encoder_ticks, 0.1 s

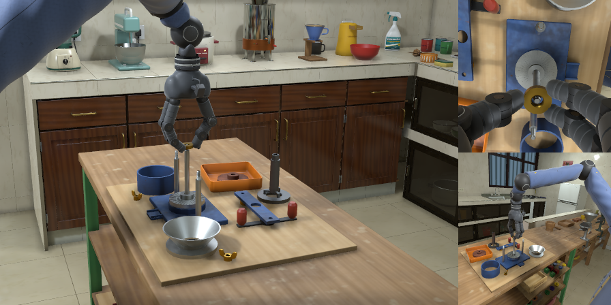R joints 134 21 -119 106 -68 35 -6, 715 -47 200, 0 0 -100, -100 4 0, 22, tips 0 -22 176, 15 22 178, -15 22 178. Torso joints 549. Base. Camera 207 -1338 616, 41 86 -30, 90 -43 2
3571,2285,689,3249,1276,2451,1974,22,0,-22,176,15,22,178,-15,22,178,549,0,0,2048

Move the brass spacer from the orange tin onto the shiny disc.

3564,2285,688,3252,1280,2443,1978,7,0,-14,174,15,15,176,-15,15,176,549,0,0,2048
